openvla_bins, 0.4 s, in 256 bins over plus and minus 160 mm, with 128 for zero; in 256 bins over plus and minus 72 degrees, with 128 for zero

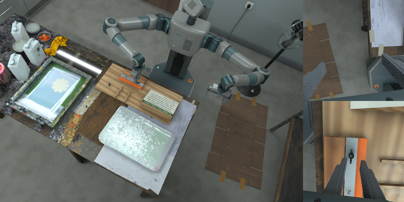R -116 -165 1770, -10 45 89, -52 73 -43, 30. L 449 -5 1631, -11 45 89, -91 -39 9, 128. Base. Camera 1579, 11 -45 -88

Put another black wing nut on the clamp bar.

63 130 118 125 142 155 60 128 128 128 128 128 128 255 128 128 128
